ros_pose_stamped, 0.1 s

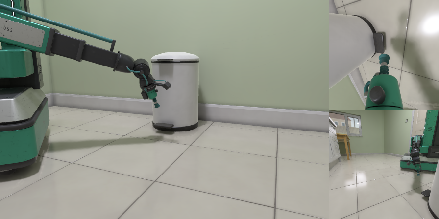R 78 714 151, -22 41 -88, 76 -50 -42, 40. Camera 1096 375 371, -92 34 -21, 35 94 -1
pose: {position: {x: 0.0777, y: 0.7139, z: 0.1515}, orientation: {x: -0.866, y: -0.438, z: 0.007, w: 0.241}}
gripper: {position: 0.0400}

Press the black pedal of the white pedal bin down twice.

pose: {position: {x: 0.0809, y: 0.7097, z: 0.1544}, orientation: {x: -0.865, y: -0.436, z: 0.002, w: 0.248}}
